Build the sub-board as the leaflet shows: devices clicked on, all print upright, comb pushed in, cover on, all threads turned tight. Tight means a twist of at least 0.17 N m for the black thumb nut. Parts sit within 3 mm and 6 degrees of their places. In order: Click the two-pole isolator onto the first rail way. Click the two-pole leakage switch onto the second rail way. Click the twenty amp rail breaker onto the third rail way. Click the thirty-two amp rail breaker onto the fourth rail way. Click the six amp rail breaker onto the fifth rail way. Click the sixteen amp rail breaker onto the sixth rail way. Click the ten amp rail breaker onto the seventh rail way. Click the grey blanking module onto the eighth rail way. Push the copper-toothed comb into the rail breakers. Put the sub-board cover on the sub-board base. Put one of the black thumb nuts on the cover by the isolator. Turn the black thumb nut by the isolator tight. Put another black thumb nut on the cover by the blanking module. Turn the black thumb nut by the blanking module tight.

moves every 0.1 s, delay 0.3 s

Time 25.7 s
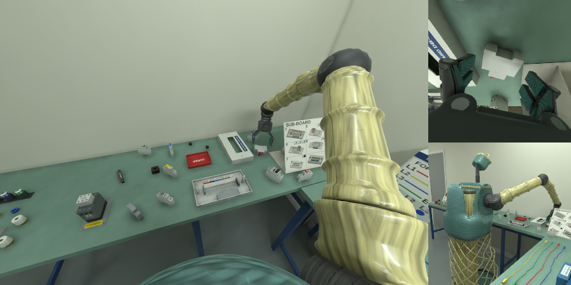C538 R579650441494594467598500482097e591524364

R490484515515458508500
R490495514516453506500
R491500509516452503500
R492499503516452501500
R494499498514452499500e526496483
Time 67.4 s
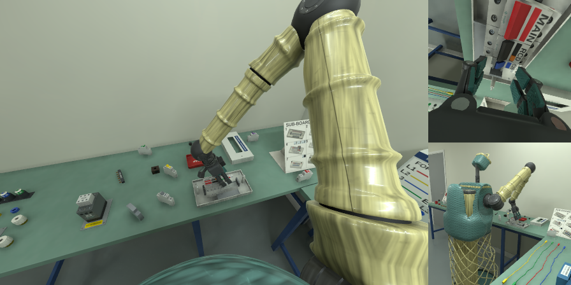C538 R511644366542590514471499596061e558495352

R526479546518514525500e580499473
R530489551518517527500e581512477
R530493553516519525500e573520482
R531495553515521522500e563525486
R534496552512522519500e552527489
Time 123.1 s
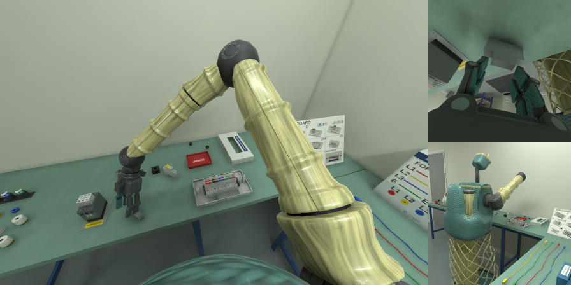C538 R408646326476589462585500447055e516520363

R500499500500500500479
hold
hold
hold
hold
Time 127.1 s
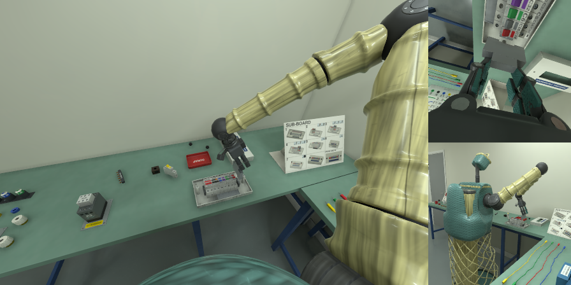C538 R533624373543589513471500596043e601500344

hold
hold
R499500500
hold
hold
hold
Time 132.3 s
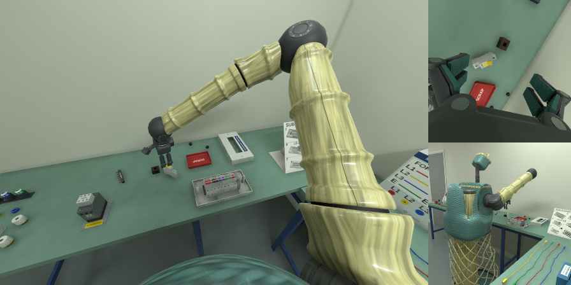C538 R431622382471589534457456579112e552510364

R450505504494496495500e453525504
R454504503494497494500e454525502
R458504503494497493500e455525499
R460504503493497493500e456527497
R461505502493498493500e455529495
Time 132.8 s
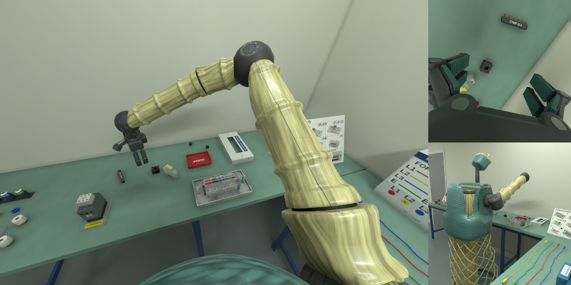C538 R401623384478595523447468579112e525521367

R464506503493498493500
R465507502493498493500
R469513501494498494500
R475521500495498495500
R484529501497499497500e474529493
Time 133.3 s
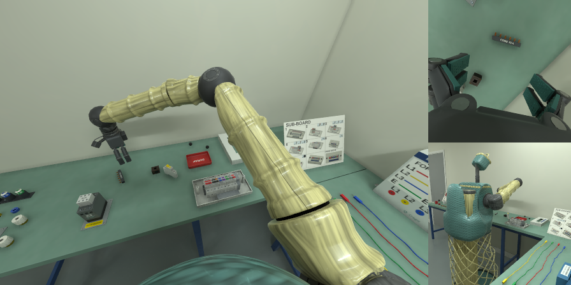C538 R381625386490599510441486579112e500537364

R492534501499499498500e484527497
R498538501e491526501
R500540500
R500533500
R500522500
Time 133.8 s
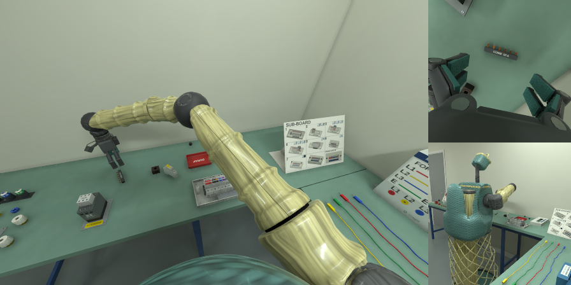C538 R368638387500600499437501578112e482553359

R501510500
hold
hold
hold
R499500499
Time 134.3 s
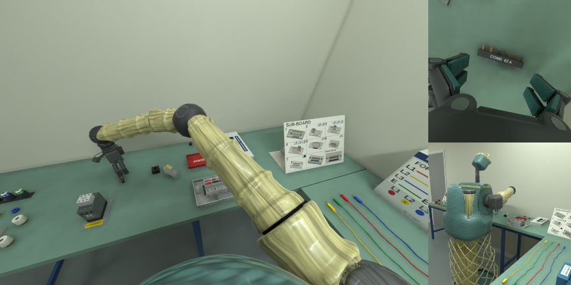C538 R368653387500600500437500578112e480561360

hold
hold
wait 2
R500505499
R500512498
R500521498
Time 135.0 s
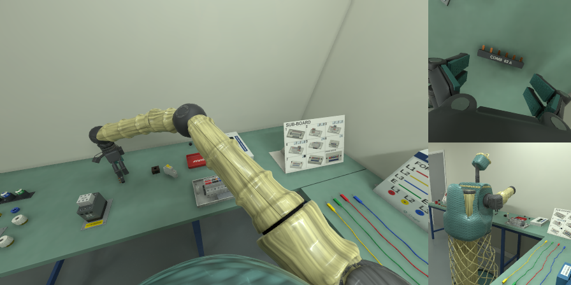C538 R368653387500600500437500578112e480561360

R500526498e497518501
R500523499
R500515500
R500507500
hold
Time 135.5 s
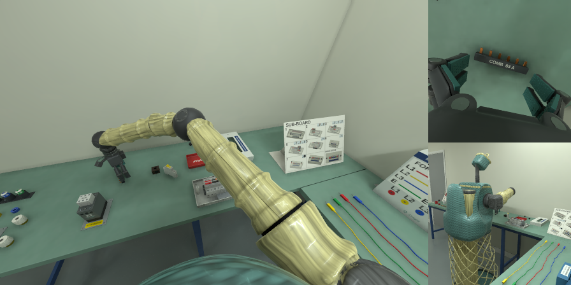C538 R368660386500600500437500578112e479566360

hold
R501499500500500500485
hold
hold
hold
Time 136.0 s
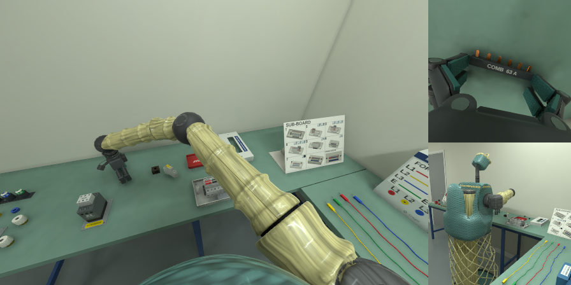C538 R368666386500600500437500578112e478569360

hold
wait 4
R500501501
hold
hold
R501492500
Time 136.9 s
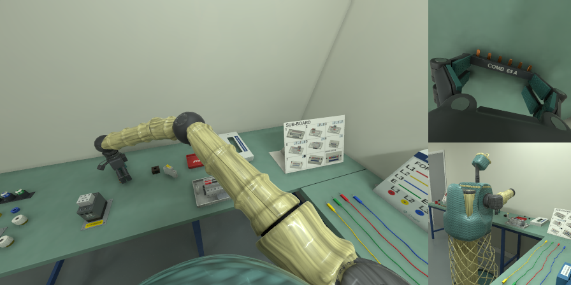C538 R368666386500600500437500578106e479568360

R501481500
R500463500
R500451499e506473500
R501447500500501501500e509472502
R503452500501502501500e512473502
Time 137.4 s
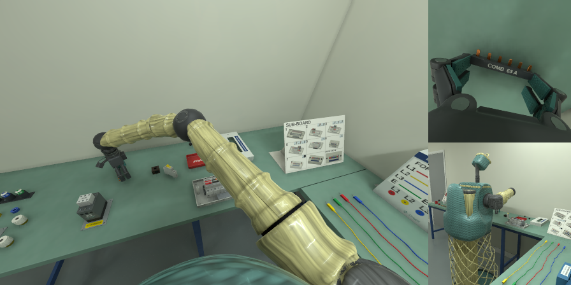C538 R368660386500600500437500578106e479566360

R511460502503505503500e522469506
R520469503505508506500e533464510
R529479505506512509500
R534488506507514511500
R536494506507515512500e548467509
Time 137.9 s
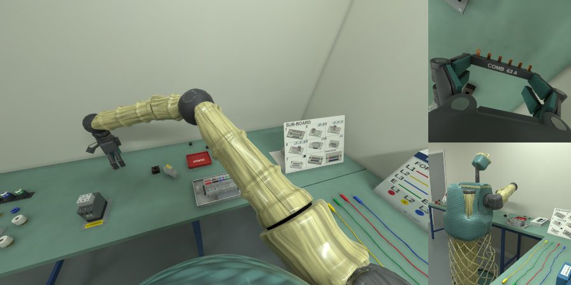C538 R371635387496600504442494581106e486550361

R537495505506515512500e546469506
R539495503505515512500e544469502
R541495501504516511500e542468498
R545496499502517511500e541469496
R549496498502519511500e542468493
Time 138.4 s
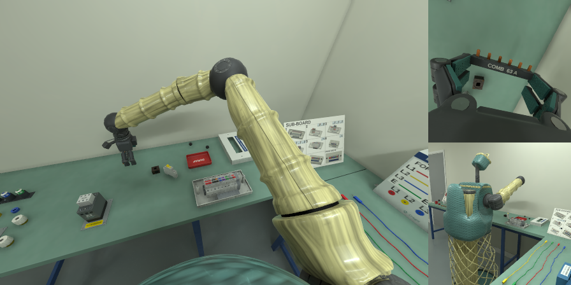C538 R388630389480596519466475591106e511529366

R554496495500520510500e543471492
R559497492498521509500e546476492
R561497489497522508500e549481494
R562499486495522507500e551488495
R561500484494521506500e551492495
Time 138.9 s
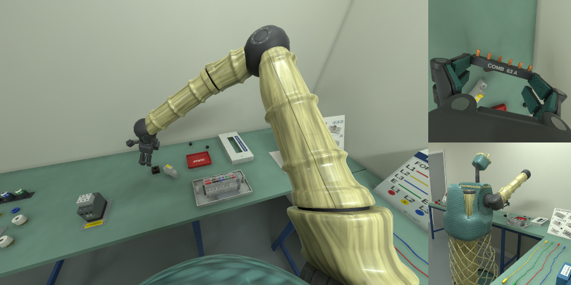C538 R417628388468589533508468594106e534512364

R561501482492521504500e551496494
R560501480491521502500e550497493
R560502478490520501500e548498491
R559503476490520500500e547498489
R558503475489520499500e546500487
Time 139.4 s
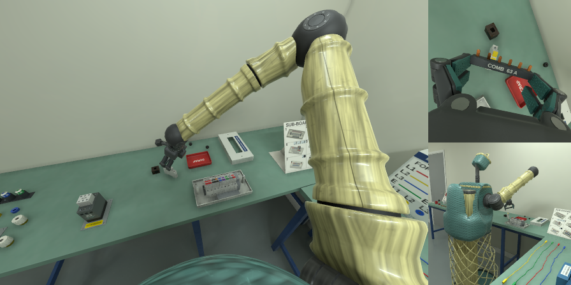C538 R451627380470588536548481586106e562505360

R558504473488519497500e545501486
R557504472487519497500e545502484
R556505470487519496500e544504483
R555505468486519495500e543506483
R555506467485518494500e542507482
